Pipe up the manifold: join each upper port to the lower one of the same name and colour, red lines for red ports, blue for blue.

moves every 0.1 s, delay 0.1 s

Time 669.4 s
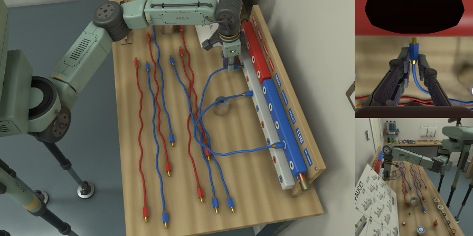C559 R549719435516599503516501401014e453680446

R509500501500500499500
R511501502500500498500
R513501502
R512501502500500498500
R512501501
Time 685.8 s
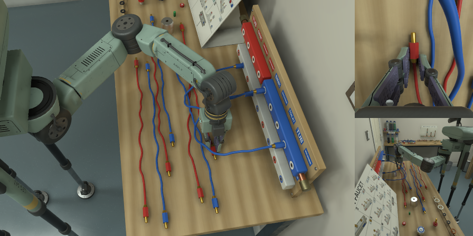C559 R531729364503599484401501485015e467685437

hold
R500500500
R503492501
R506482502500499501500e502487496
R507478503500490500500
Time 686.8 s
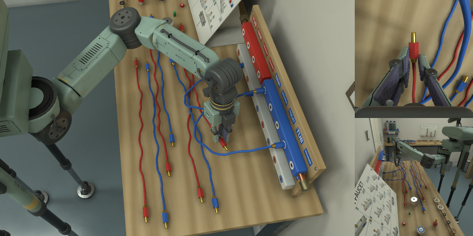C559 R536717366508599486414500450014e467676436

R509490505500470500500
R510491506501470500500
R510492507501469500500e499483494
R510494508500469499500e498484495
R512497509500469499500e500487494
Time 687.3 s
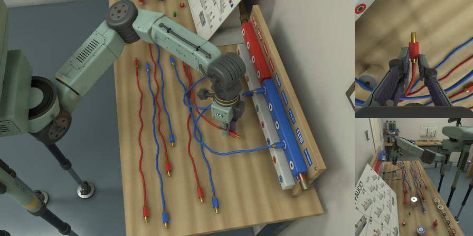C559 R541712369514599493455500411014e466668433

R513501509500470500500
R514504507500470500500e510504493
R515507506500473500500e513510493
R519511506500482500500e513509492
R522514505e512508492
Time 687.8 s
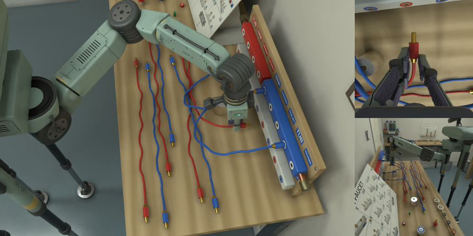C559 R548713374516599501509500400014e470667430

R517512503500499499500
R511508502
R505504501
hold
hold
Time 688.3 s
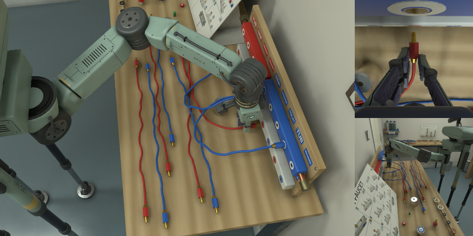C559 R556718376516599502515500401014e474670427

hold
R503499500500500501500
R505498500
R506499501
R507499502
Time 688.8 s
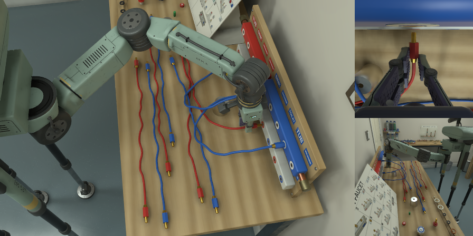C559 R558718375515599502515500401014e475670426

R507500501
R506500500
hold
hold
R509501502500500498500
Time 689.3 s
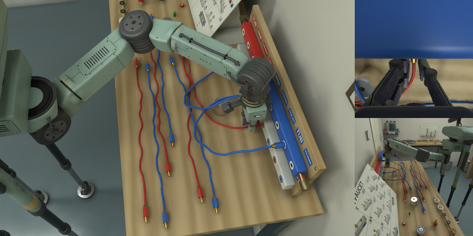C559 R560718376514599502515500401014e477671424

R514501502500500497500
R513501502
R513501502
hold
hold
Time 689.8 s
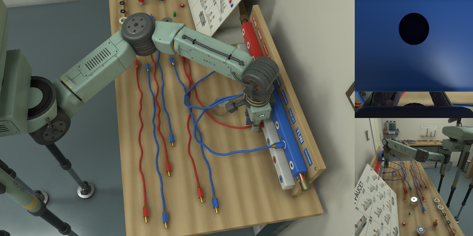C559 R562718376514599502515500401014e478671423

R503500501500500498500
R499500500e496496503
R498500500500500499500
hold
hold
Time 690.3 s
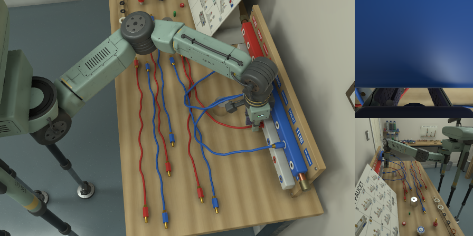C559 R562718376515599502515500401014e478670423

R499499500500500500512
hold
hold
hold
hold
hold
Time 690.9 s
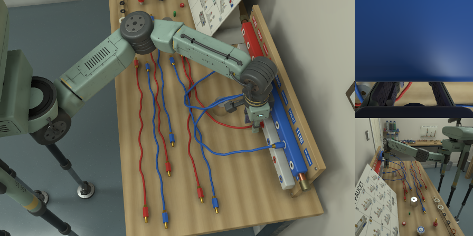C559 R562718376515599502515500401026e477670423

R497494499
R492484499
R484469500
R477456503e484476506
R471450512500498501500e477472509
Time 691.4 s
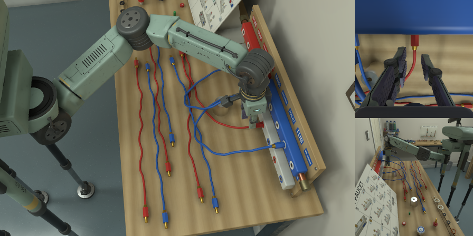C559 R557708376516599502515500401026e475667424

R468450524500494501500e472475513
R468461538500488501500e468482518
R469474550499482501500e463487522
R471488559499478502500e462494524
R475499563499476502500e464498522
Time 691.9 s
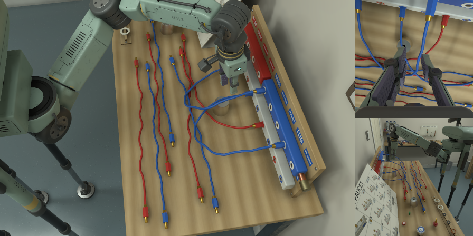C559 R540687395514599505536499407026e459656433

R477506563499475502500e465501520
R477509565500473502500e467503518
R478509563500473502500e470504515
R478509564499472502500e472502512
R478508564499472501500e474502510
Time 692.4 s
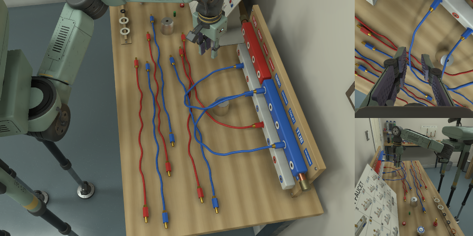C559 R527691429508599509576500435026e440656443

R478508563499473501500e477503508
R478512562499473501500e480506508
R479517559500474501500e484507507
R480527555500475501500
R483540547500477500500
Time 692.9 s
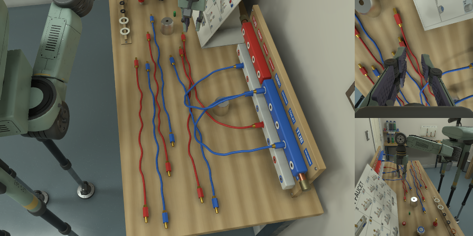C559 R515698463502600508598500481026e428659448

R488544533500481500500
R492540519500486500500e492516507
R496531509500491500500e494510504
R498520504
R500510502500499500500
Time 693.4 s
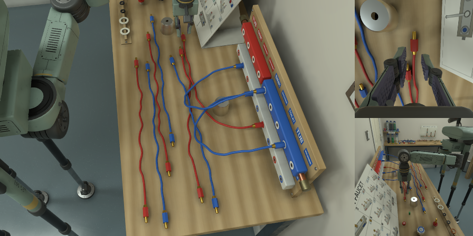C559 R510718476499600507600500509026e423668453

R500504500
hold
R500500500
hold
R501503500
R501511499501499500500
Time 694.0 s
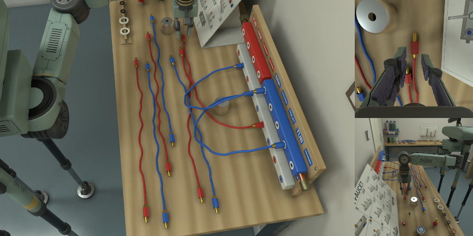C559 R510720477499600507600500509026e422670453

R501517499
R500518500
R500515500
R500511500
R500507500
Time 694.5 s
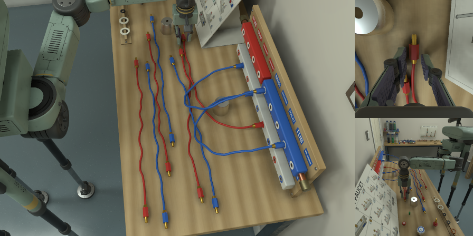C559 R510728477499600508600500510026e422674454

hold
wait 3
R500500500500500500474
hold
hold
hold
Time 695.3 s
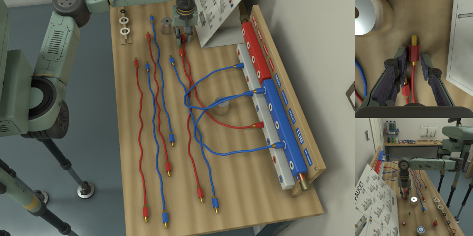C559 R510729477499600508600500510023e422675454

hold
hold
hold
hold
R501495499
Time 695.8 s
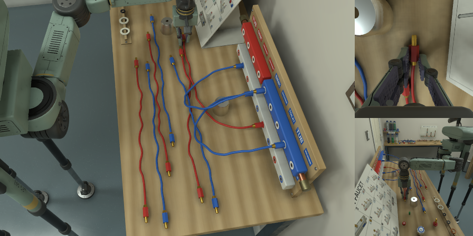C559 R510729477499600508600500510015e422675454

R503485496e502490497
R507473489500505500500e505485495
R512463479500514500500e509482493
R517460469500522500500e513482492
R521465461500527500500e517486492
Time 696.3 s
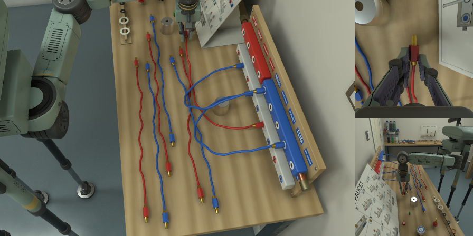C559 R513718472500600508600500500015e424669453

R523472457500529500500e519491493
R524477455499531500500e521492492
R523481457499530500500e522494492
R523482457500530500500e523495491
R523482456500531500500e524496490
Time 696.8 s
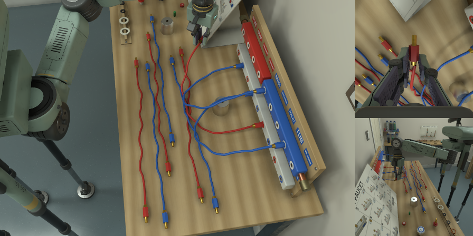C559 R525703449504600507586500448015e435663448

R523482456500530500500e526495488
R523482456499529500500e528495486
R524481455499530500500e530495483
R526483453500529500500e534495479
R528487452500526500500e535496476
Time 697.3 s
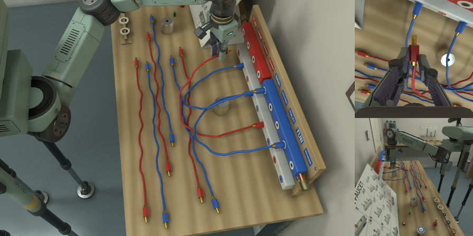C559 R538693425507600503543500410015e450660441

R527494458500519499500e531499478
R523504470500509499500e524502483
R517509484
R509509494
R504507499
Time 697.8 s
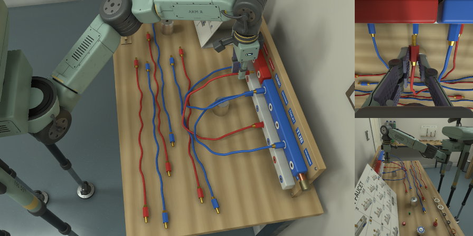C559 R551691406508600502516500401015e465660431

hold
R500501500
hold
hold
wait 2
R503499501
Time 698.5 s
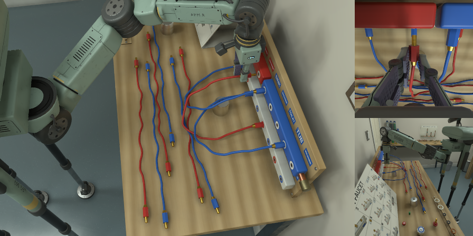C559 R552693405508600501516500401015e466661431

R505499501500499501500
R506500501
R507500501
R507500501
R506500500
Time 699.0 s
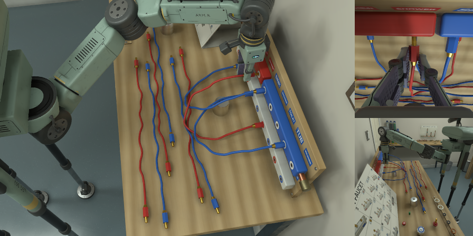C559 R555693406507600501517500401015e468661428

R504499501
hold
hold
R502499501500500499500
R505500501
R511500502500500497500
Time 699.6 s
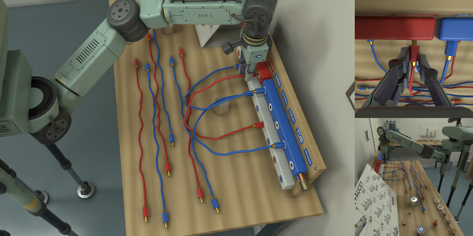C559 R556693406506600501516500401015e470662427

R513500502
R512500502
R513500502
hold
R504499501
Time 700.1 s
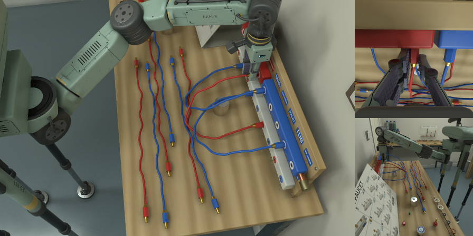C559 R559693407507600501517500401015e472663425

R498499500500500499500
R495498499500500500500
hold
hold
hold
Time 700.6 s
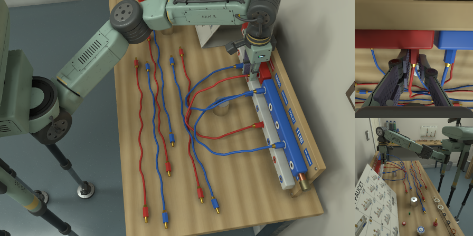C559 R559694406508600501517500401015e471662426

R499499500500500500500
hold
hold
hold
R500500500
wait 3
R500500500500500500511
hold
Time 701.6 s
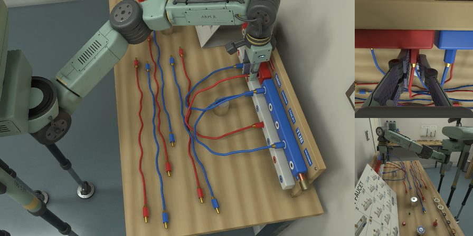C559 R559694406508600501517500401015e471663426

hold
hold
R498497500
R492487499500500501500
R486477497
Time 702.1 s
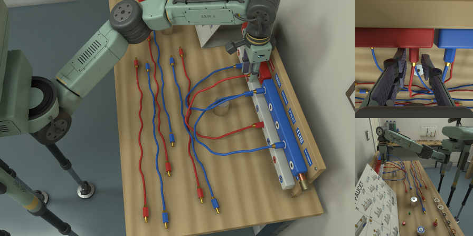C559 R559693406508600501517500401026e471663426

R481470493
R478473487e488484502
R475488472500501501500e488489504
R475504457500504501500e492497505
R479509446500512500500e501502500
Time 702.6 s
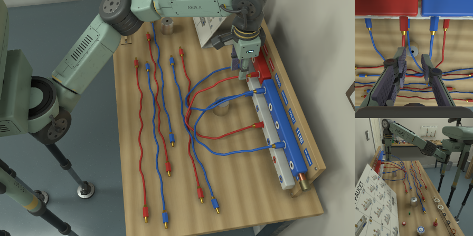C559 R547682397508600501515500401026e466656427

R484505441499521500500e510503493
R488501437499527501500e517502485
R490499437500529501500e521501479
R491501437500531500500e522502476
R491504439499532500500e522505476
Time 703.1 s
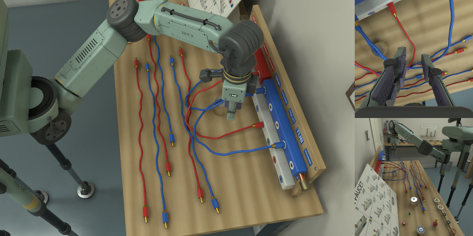C559 R539683364507600499471501404026e471656422

R491512444499531500500e522510478
R491522449499530500500e521514481
R491534455499530500500e520521486
R490545459499531500500e519527489
R490551467499529500500e516531493
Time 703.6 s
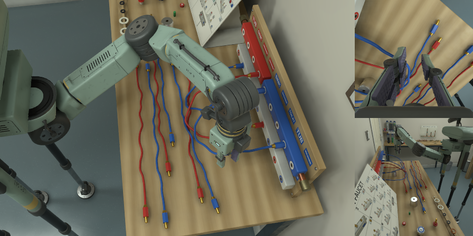C559 R534695335505600494423500437026e483663411

R491552473499526500500e514531494
R493542480499519500500e510524495
R494531486500513500500
R496519491500507500500
R499511495499503500500
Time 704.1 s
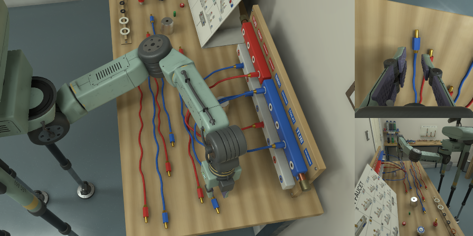C559 R530718323502600493405500470026e490676407

R499505498
R500501500500500500500
hold
hold
R500507500
R499515500
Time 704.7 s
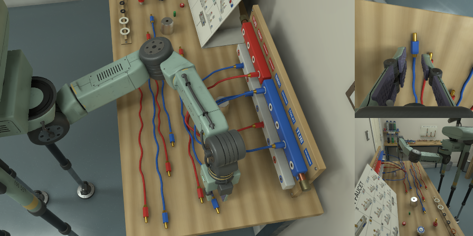C559 R530720322502600492404500472026e491678407

R499518500
R500517500
R500514500
R500509500
R500504500
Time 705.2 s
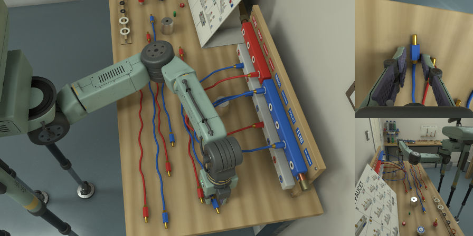C559 R530728322502600492404500471026e491683408

R500501500
hold
hold
R500501500500500500474
hold
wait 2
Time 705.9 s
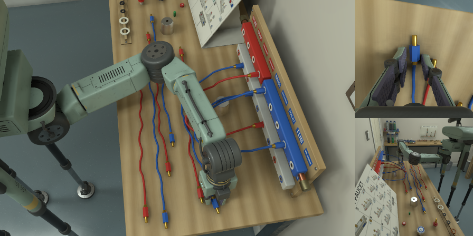C559 R530729322503600492404500472023e491684408

hold
hold
hold
hold
R501494501e499493500
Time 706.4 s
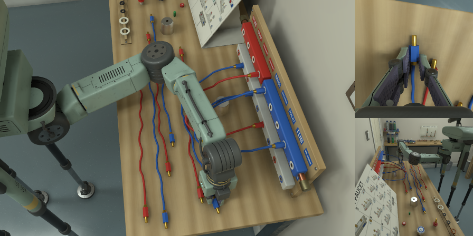C559 R530729322502600492404500472015e491684408

R503483504500499500500
R506470508500493500500
R510458513500482500500
R512453515500473500500e492470500
R512453515501470500500e491467498
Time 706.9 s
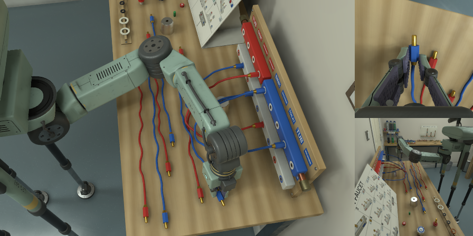C559 R533717325503600492409500459015e490677408

R512456515501469500500e491470497
R513459516500468500500e491473497
R513462518500468500500e491475497
R515465521500469500500e491477496
R518471526500469500500
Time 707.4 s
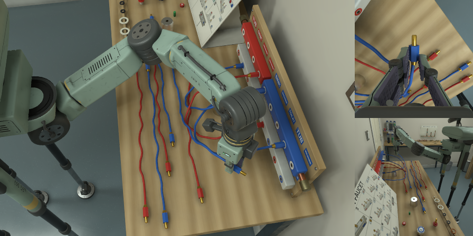C559 R540693335507600495448500415015e485661407

R521479532501469499500
R525490537501469499500
R529504542500469500500e496498505
R528515538500476500500
R522520526501488499500
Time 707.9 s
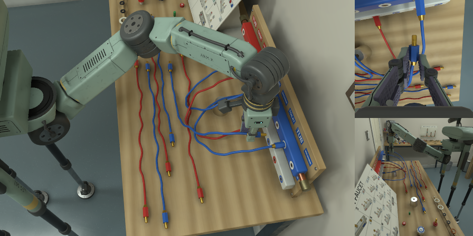C559 R552685353508600500505500400015e482655407

R516520513501496499500
R509515505
R504508502
hold
R500501500
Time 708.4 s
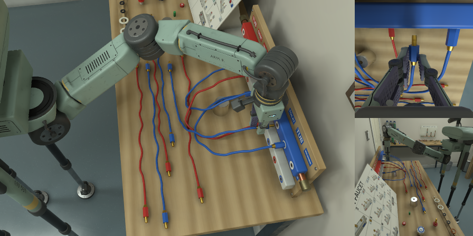C559 R559693361508600502516500401015e483660408

hold
hold
hold
R503499500500499501500
R506499500
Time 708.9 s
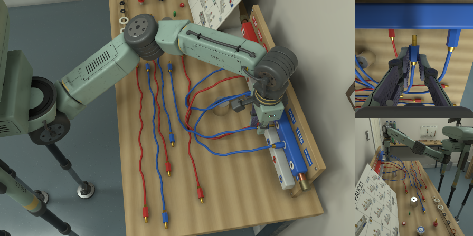C559 R560693361508600502516500401015e483660409

R507500500500499501500
R507501501
R508500502
R509500501500500499500
R511500501500500498500
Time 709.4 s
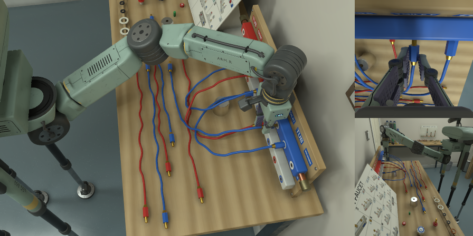C559 R563693361506600501517500401015e485660405

R512501502500500497500
R512501502e502498496
R512501502e501497496
hold
R508500501
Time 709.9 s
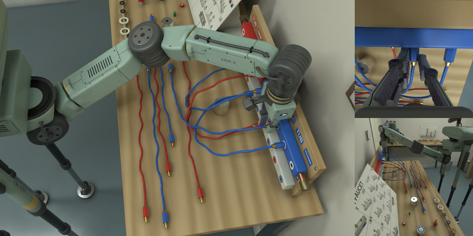C559 R566694362507600501517500402015e487660402

R504500501500500498500
R499500500500500499500
hold
R499499500
hold
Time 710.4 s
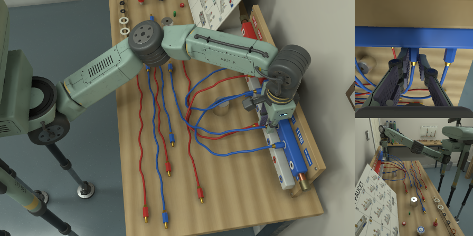C559 R566694362507600501517500402015e486660403

hold
R499499500500500500511
hold
hold
hold
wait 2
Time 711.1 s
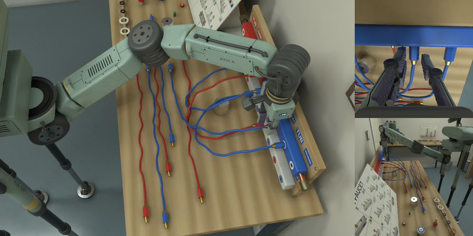C559 R566693362507600501517500402026e486660403

R496496499
R489488498
R478483499500498500500
R466484502500494500500e480487523
R459490514500489499500e472487534
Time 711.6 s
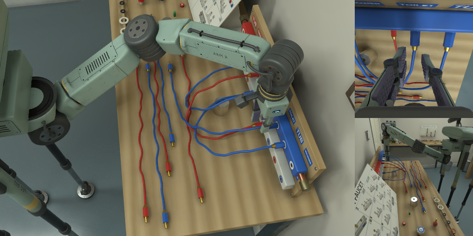C559 R559688361508600502520500402026e484658406

R457497532500483499500e464491543
R459504546500478499500e459495546
R464507551501476499500e457497542
R466508553501475499500e455498537
R467509553501475499500e455498532
